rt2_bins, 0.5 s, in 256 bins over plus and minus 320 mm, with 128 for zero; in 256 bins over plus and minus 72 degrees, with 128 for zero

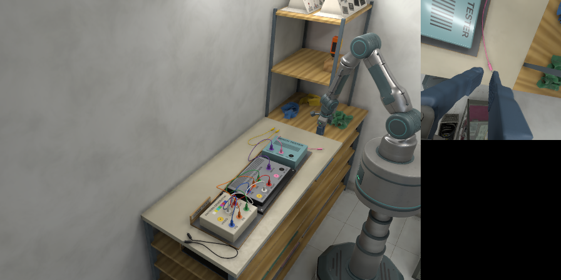R 385 -322 173, 6 -30 -95, -29 -92 27, 17. Base. Camera 449 1625 1325, 26 -79 -55, -95 -30 -2

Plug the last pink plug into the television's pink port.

0 122 121 108 124 139 164 208 128 128 128
